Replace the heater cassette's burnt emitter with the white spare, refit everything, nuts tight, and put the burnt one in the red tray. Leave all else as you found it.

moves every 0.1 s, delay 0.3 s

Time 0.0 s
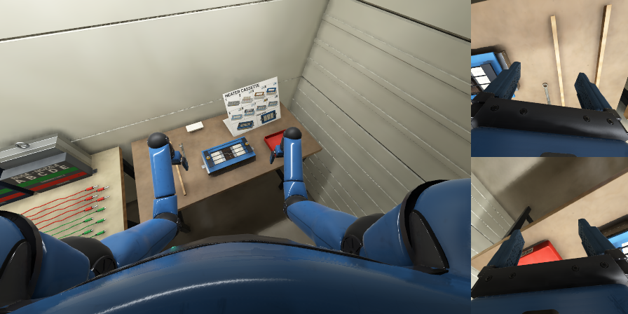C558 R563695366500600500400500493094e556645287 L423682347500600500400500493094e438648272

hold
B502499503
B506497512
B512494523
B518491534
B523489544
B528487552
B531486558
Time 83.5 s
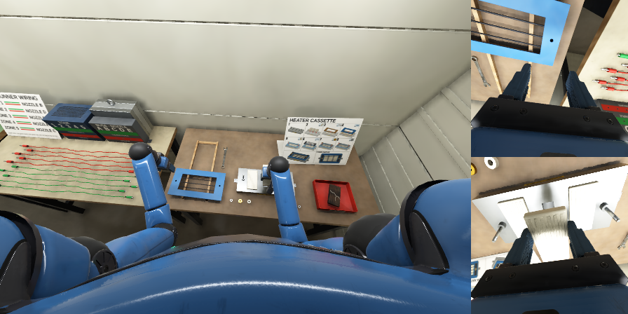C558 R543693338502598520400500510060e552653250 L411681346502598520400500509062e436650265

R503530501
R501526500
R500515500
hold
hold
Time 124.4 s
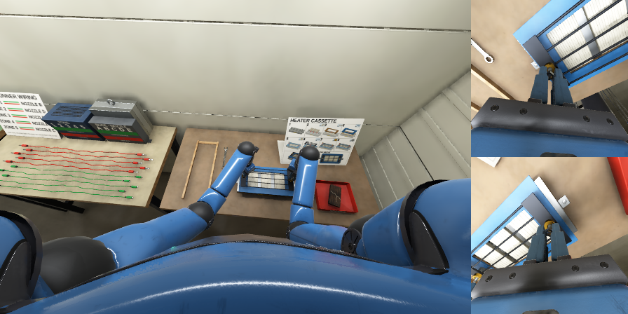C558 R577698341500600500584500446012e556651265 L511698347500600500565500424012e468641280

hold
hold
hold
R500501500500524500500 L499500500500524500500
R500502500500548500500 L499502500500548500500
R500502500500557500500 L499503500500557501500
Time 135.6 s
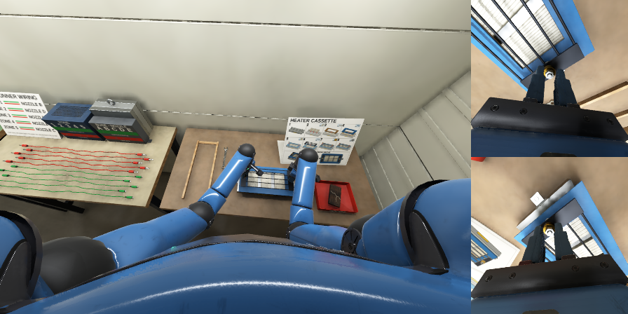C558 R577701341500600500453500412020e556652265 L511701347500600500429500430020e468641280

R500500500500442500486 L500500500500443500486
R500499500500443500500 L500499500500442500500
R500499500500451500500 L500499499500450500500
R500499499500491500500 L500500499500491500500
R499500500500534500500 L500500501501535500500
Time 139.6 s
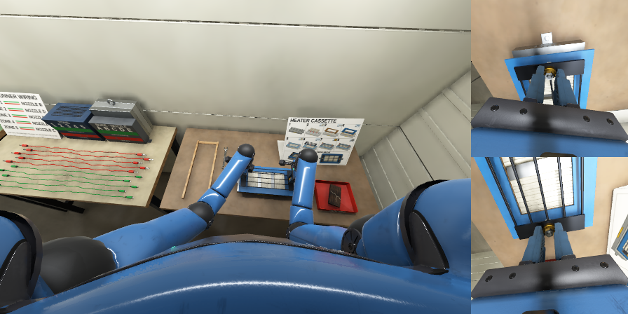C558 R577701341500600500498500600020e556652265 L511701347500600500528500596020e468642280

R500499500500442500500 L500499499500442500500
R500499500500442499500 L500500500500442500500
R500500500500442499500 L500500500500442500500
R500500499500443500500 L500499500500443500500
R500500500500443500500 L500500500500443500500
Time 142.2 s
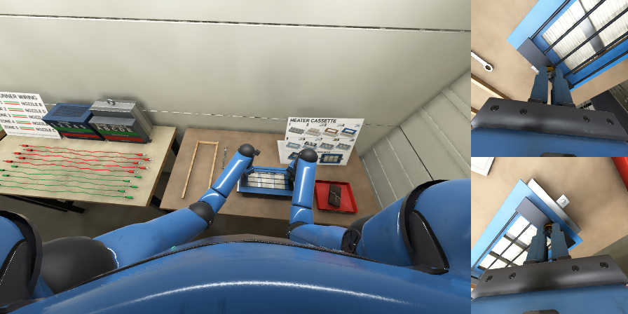C558 R577701341500600500569500428012e556652265 L511701347500600500546500411012e468641280

R499500501500558500500 L500500501500558500500
R499500501500559500500 L500500501500559500500
R499500501500559500500 L500500500500558500500
R499500501501558500500 L500500500500558500500
R499500501501558500500 L500500500500558500500
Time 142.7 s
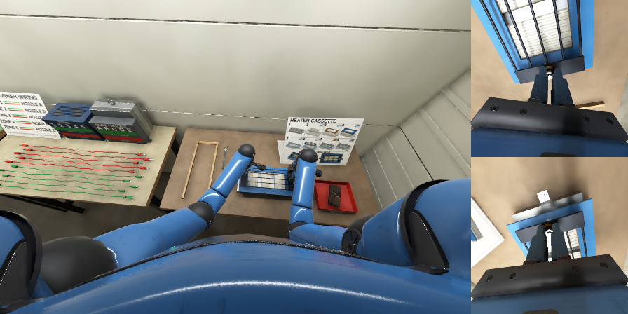C558 R577702341500600500468500405012e556652265 L511701347500600500441500419012e468641280

R499500501501558501500 L500500500500558500500
R499500501501559501500 L499500500500558500500
R499500501500558500500 L499500500500557500500
R499500502500558500500 L499500500500558500500
R500500501500559500500 L499500500500558500500
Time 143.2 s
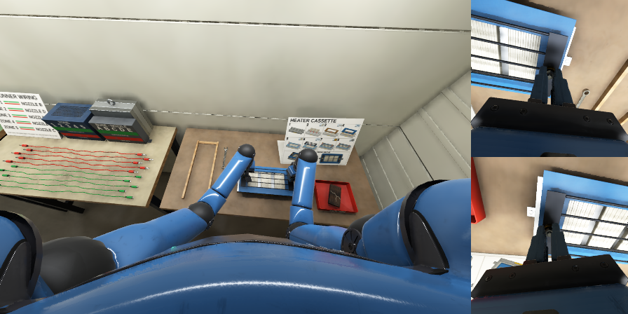C558 R577702341500600500401500485012e556652265 L511701347500600500401500516012e468642280

R500500501501559500500 L499500500500557500500
R500500501501558500500 L499500500500557501500
R500500501500558500500 L499500500500558501500
R500500501500558500500 L499500501500558500500
R500500501501558500500 L499500501500558500500
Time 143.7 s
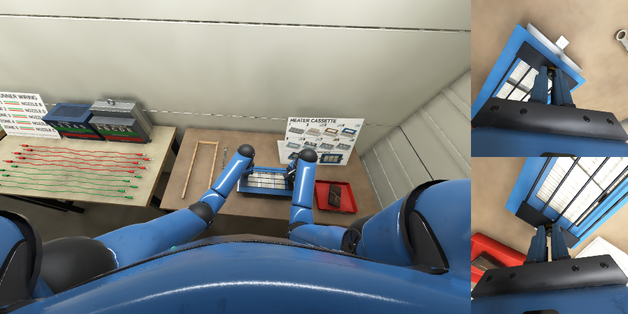C558 R577702341500600500443500582012e556652265 L511701347501600500469500595012e468642280

R500500501501558500500 L499500501500558500500
R500500501500557500500 L499500501500558500500
R500500501500557500500 L499500501501557500500
R500500501500558500510 L499500501501557500510
R500500500500558500508 L499500501501557500508
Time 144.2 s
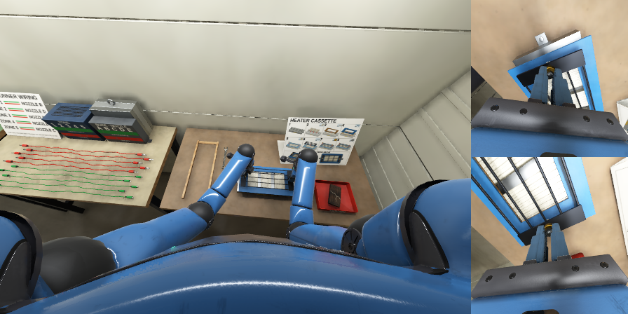C558 R577702341500600500547500588012e556652265 L511702347500600499571500570012e468641280

R500500500500550500500 L499500501500550500500
R500500500500509499500 L499500501500509500500
R500500500500465499500 L500499500500465500500
R499500500500446500500 L500499499501446500500
R500499500500442500500 L500500500500443500500
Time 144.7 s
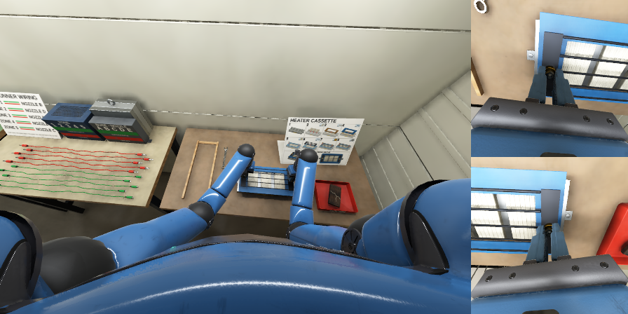C558 R577702341500600500599500513018e556652265 L511702347500600499599500483022e468641280

R500499499500442500500 L500500500500442500500
R500500500500442500500 L501499500500442500500
R500500500499442500500 L500500499500443500500
R500500500500442500500 L500500500500442500500
R500500500500443500500 L500500500500442500500
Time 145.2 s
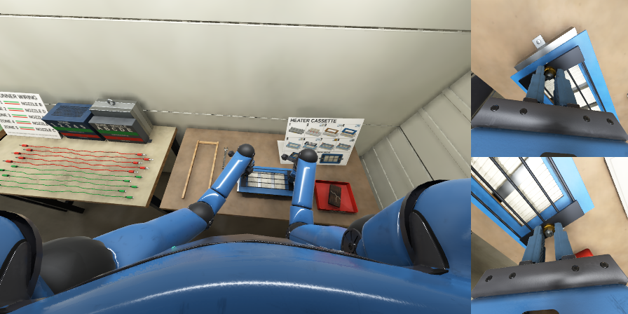C558 R577702341500600500541500591020e556652265 L511701347500600500566500575020e468642280

R500500499500442500500 L500499500500442500500
R500499500500442500500 L500499500500443500500
R500499500500443500500 L500500500500443500500
R500500500500443500500 L500500500499442500500
R500500500500442500500 L500500500499442500500
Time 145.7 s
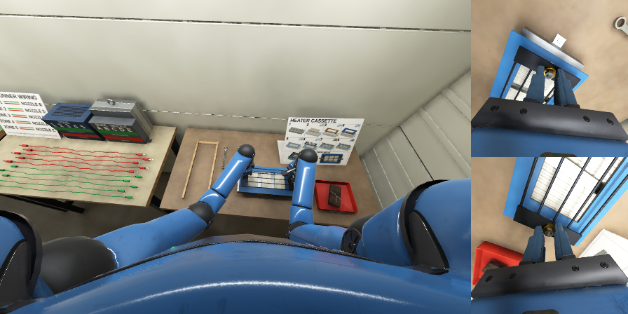C558 R577702341500600500437500578020e556652265 L511701347500600500463500593020e468642280

R500500500500442500500 L500500500500442500500
R500499500500442500500 L500500499500442500500
R500499499500442499500 L500499499500443500500
R500500499500443499500 L500499500500443500500
R499500500500443500500 L500500500500442500500
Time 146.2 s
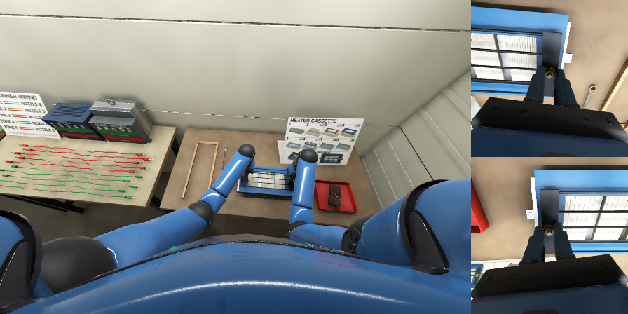C558 R577702341500600500402500480020e556652265 L511702347500600500400500509020e468641280

R500500500500442500500 L500500500500442500500
R500500500500442500500 L500500500500442500500
R500500500500443500500 L499500500500443500500
R500499500500442500500 L499500500500443500500
R500499500500442500486 L500499499500442500486
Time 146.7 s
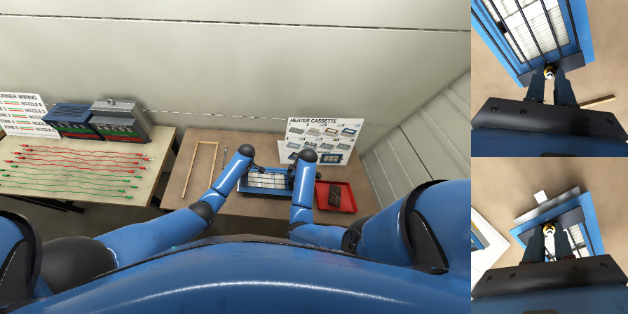C558 R577702341500600500474500403020e556652265 L511702347500600500446500416020e468641280

R500500500500443500500 L500499499500442500500
R500500499500450500500 L500500500500450500500
R500500500500491500500 L500500501501491500500
R500500500500535500500 L500500501501535500500
R499500500500554500500 L500500501500554500500
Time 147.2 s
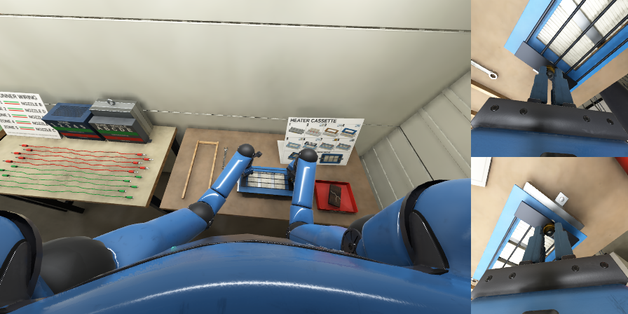C558 R577702341500600500573500432020e556652265 L511701347500600499549499413012e468642280

R499500500500557500500 L500500501500557500500
R499500500500557500500 L500500501500558500500
R499500501500558500500 L500500500500558500500
R499500501500558500500 L500500500500557500500
R499500501500558500500 L500500500500558500500
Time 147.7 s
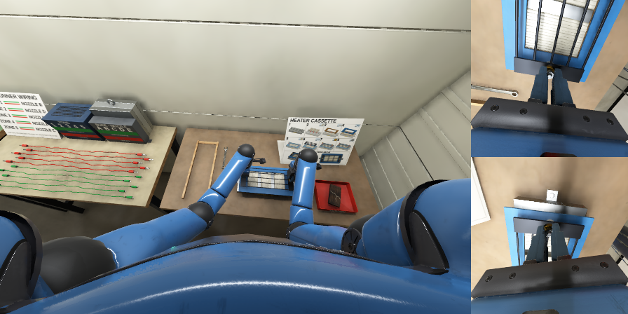C558 R577702341500600500511500401012e556652265 L511701347500600500481500402012e468642280

R499500501500558500500 L500500500500558500500
R499500501500558500500 L500500500500558500500
R499500501501558500500 L500500500500558500500
R499500501501557500500 L500500500500557500500
R499500501500557500500 L499500500500558500500
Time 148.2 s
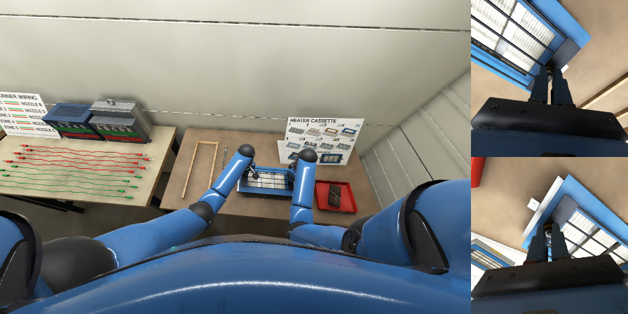C558 R577702341500600499416500445012e556652265 L511702347500600500404500472012e468642280

R499500502500558500500 L499500500500558500500
R500500502500558500500 L499500500500557500500
R500500501501558500500 L499500500500558500500
R500500501501558500500 L499500500500558500500
R500500501500557500500 L499500500500557501500
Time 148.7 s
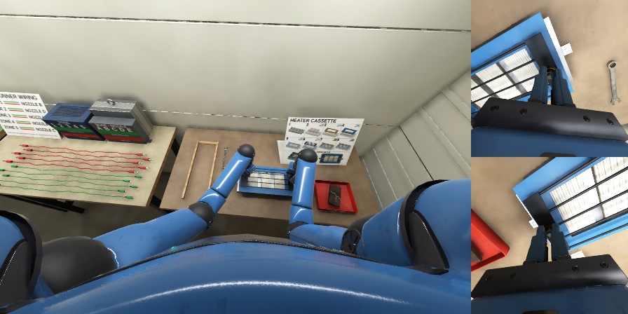C558 R577702341500600499413500550012e556652265 L511702347500600500432500573012e468642280

R500500501500558500500 L499500500500558501500
R500500501500558500500 L499500501500558500500
R500500501500557499500 L499500501500557500500
R500500501500557499500 L499500501500557500500
R500500501500558500500 L499500501501558500500
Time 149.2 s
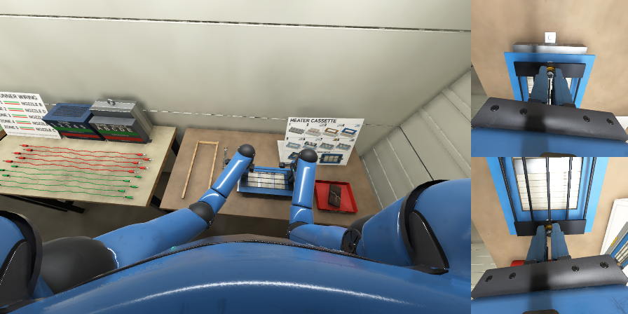C558 R577702341500600500516500599012e556652265 L511702347500600500545500589012e468642280

R500500501501558500510 L499500501501558500510
R500500500500558500508 L499500501500558500508
R500500500500554500500 L499500501500554500500
R500500500500534500500 L499500501500534500500
R499499500500513500500 L500500500501513500500
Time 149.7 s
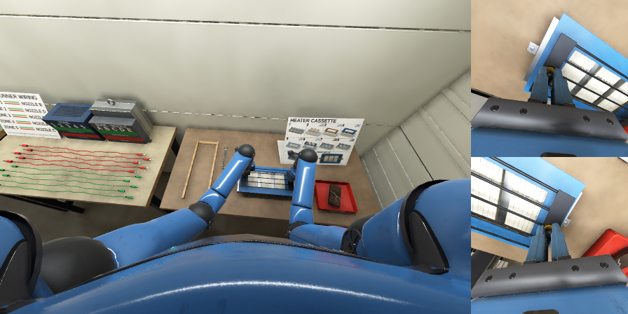C558 R577702342500600500591500542012e556652265 L511702347500600500599500513012e468642280

hold
L500500499500500500500
L500499500
hold
hold
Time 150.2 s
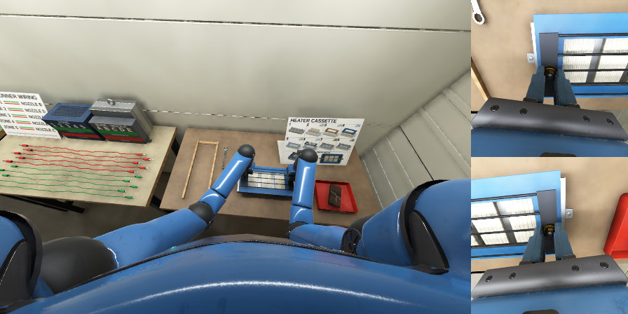C558 R577702341500600500600500501020e556652265 L511702347500600500596500471020e468642280

hold
R500500500500475500500 L500500500500475500500
R500500500500450500500 L500500500500450500500
R500500500500442500500 L500500500500442500500
R500500499500441500500 L500500500500442500500
R500500499500441500500 L500500500500442500500
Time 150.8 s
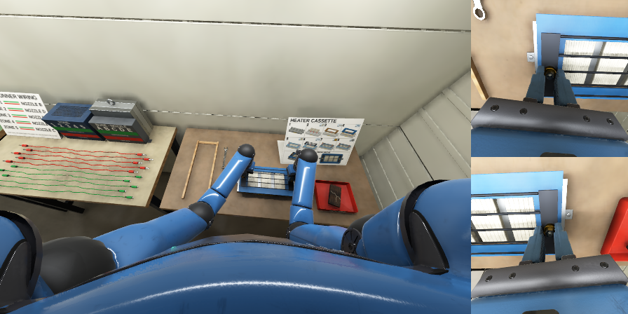C558 R577702341500600500599500516020e556652265 L511702347500600500599500487020e468642280

R500499500500441500500 L500500499500441500500
R500499500500442500500 L500499499500441500500
R500500500500441500486 L500499500500441500486
R500500500500441500500 L500500500500441500500
R500500500500449500500 L500500500500449500500
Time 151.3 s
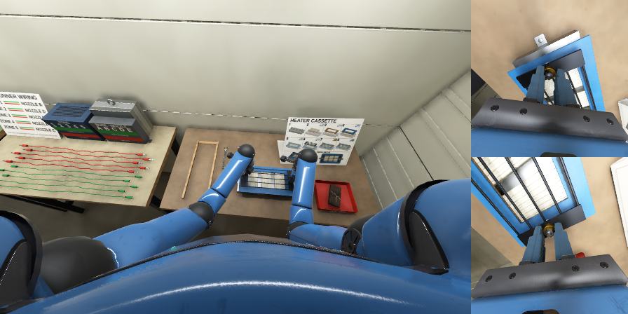C558 R577702341500600500529500596020e556652265 L511702347500600500556500583020e468642280

R500500500500486500500 L500500500500486500500
R500500501501526500500 L500500501500526500500
R500500501500545500500 L500500500500545500500
R499500500500549501500 L499500500500549500500
R499500501500549500500 L499500500500549500500
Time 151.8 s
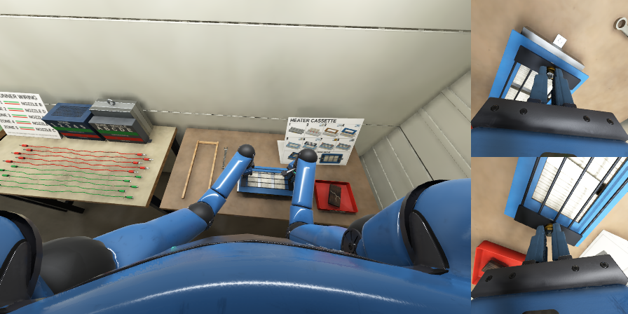C558 R577702341500600500448500586014e556652265 L511702347500600500476500597013e468642280

R500500501500548500500 L500500500500548500500
R500499501501547500500 L500500500500547500500
R500499501501545500500 L500500500500545500500
R500499501500529500500 L500500500500529500500
hold
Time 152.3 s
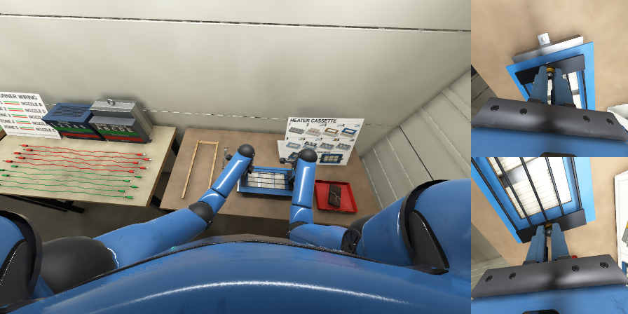C558 R577702341500600499533501594013e556652265 L511702347500600500560500580012e468642280

hold
hold
R500500500501525499500 L500500500500525500500
R500500500500545499500 L500500500500545500500
R500500500500533500500 L500500499500533500500
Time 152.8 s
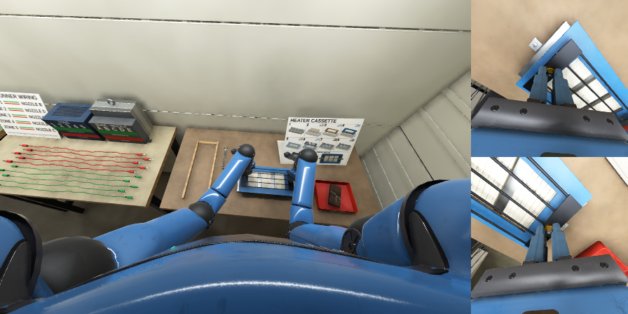C558 R577702341500600500570501572014e556652265 L511702347500600500588500548013e468641280

R500500500500512500500
hold
hold
R500500499500500500517 L499499500500500500517
hold
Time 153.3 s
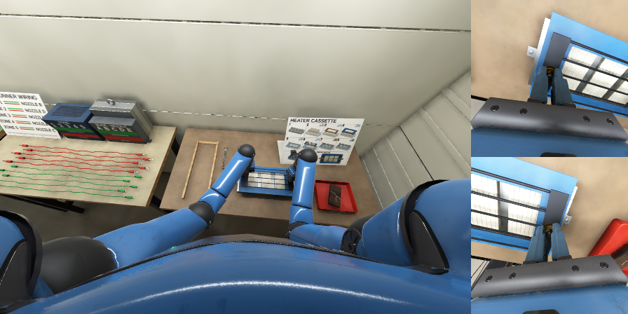C558 R577702341500600500594500534013e556652265 L511702347500600500600500505012e468641280

hold
R500500499500499500500
hold
R500499500 L500500500
hold
hold
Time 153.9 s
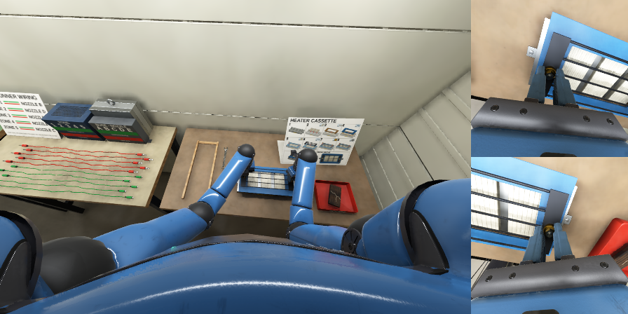C558 R577702341500600500594500534026e556652265 L511702347500600500600500505025e468642280

hold
R500493500 L500493500
R500486498501498500515 L499486498501497500515
R503480491504486499500 L496480491504486499500
R506477482507473498500 L492477483507473498500
R508477473511463496500 L486477474510463496500
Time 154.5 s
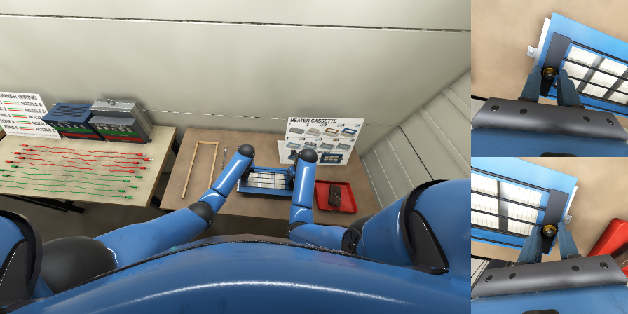C558 R577701341500600500594500535030e556652265 L511701347500600500600500505029e468642280

R510479466513457494500 L483479468513457494500
R510480464514456491500 L482480466514455491500
R510481466513457488500 L484481469513456489500
R508487476509465489500 L487486476510461489500
R504495490504482494500 L490491484506468490500
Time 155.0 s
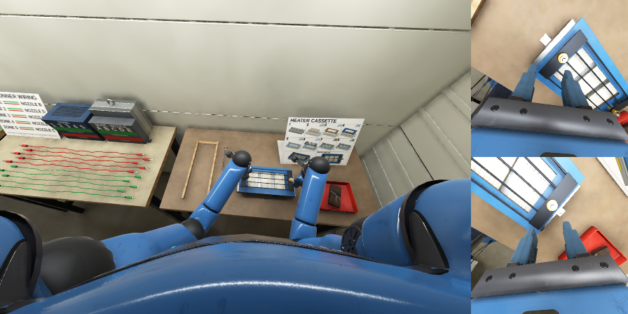C558 R580689330501599516562486577045e551653249 L506689337502599516583489555044e459649264

L495496493503481494500
hold
R501500501499500500500
hold
hold
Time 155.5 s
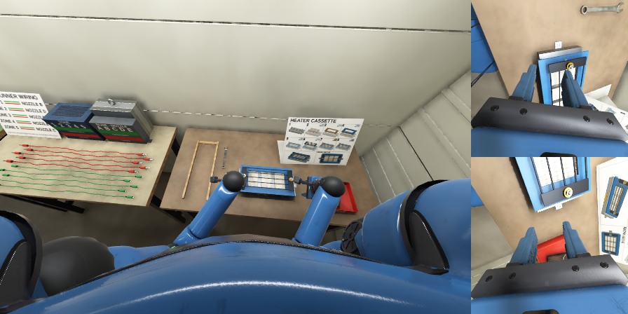C558 R584683321503595532517468593045e544651236 L500682326503594534531466589044e449653249

R499500499
hold
hold
L500500500
hold
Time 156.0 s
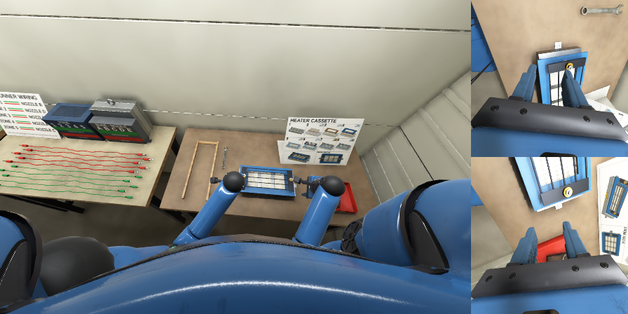C558 R584684320503595531516469594045e544651236 L500682326503594534531467589044e449653248

hold
hold
hold
hold
hold
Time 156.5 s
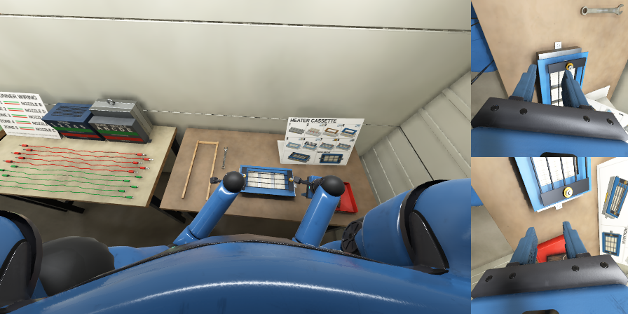C558 R584684320503595531517469594045e544651236 L500682326503594534531467589044e449653248

hold
hold
hold
hold
hold
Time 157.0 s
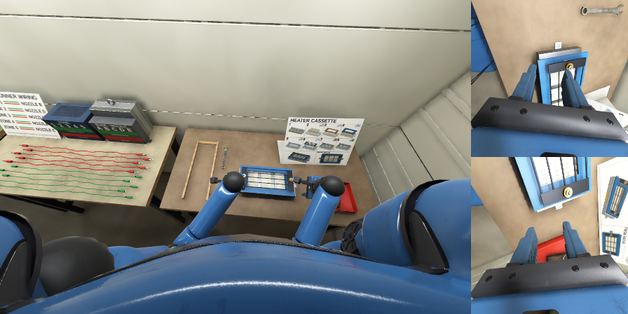C558 R584684320503595531517469594045e544651236 L500682326503594534531467589044e449653248

hold
hold
hold
hold
hold
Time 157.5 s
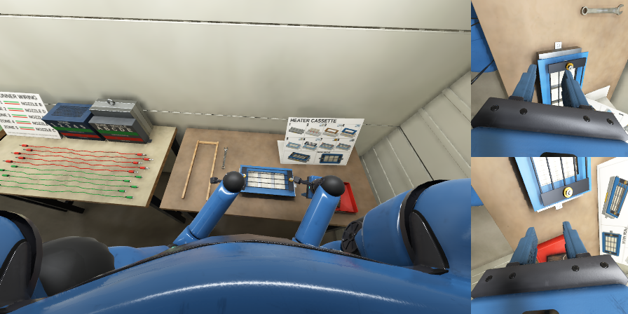C558 R584684320503595531517469594045e544651236 L500682326503594534531467589044e449653248

done
